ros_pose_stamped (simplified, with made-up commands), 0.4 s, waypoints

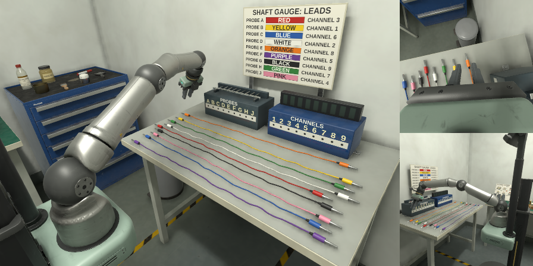R 733 324 125, 7 50 -87, 99 -13 0, 25. Base. Camera -68 -597 557, 60 64 -47, 70 -71 -7
pose: {position: {x: 0.7327, y: 0.3241, z: 0.1248}, orientation: {x: -0.726, y: -0.636, z: -0.197, w: 0.170}}
gripper: {position: 0.0246}
base: {forward: 0.0000, left: 0.0000, turn_left: 0.000}

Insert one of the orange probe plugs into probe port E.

pose: {position: {x: 0.7391, y: 0.3385, z: 0.0741}, orientation: {x: -0.712, y: -0.652, z: -0.193, w: 0.174}}
base: {forward: -0.0002, left: 0.0000, turn_left: 0.000}
